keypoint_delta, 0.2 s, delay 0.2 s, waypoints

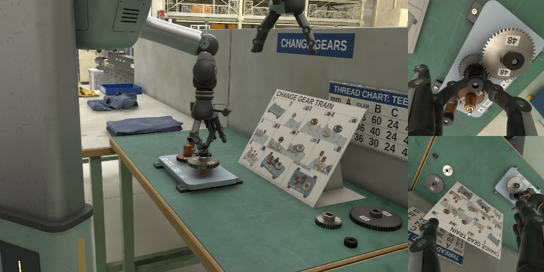R 212 28 1069, 0 100 0, -91 0 42, 126, tips 0 -75 145, 23 74 147, 0 74 147, -23 74 147. L 4 343 1241, 0 100 0, -62 0 -78, 22, tips 0 20 144, 23 -85 143, 0 -20 146, -23 -89 140. Base. Camera 450, 0 25 97, 100 -2 0

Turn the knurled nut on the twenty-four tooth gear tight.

R500500499500500501500500501 L499499500504499520499499479t500488496i500496497m500522491r500499499 B500500501
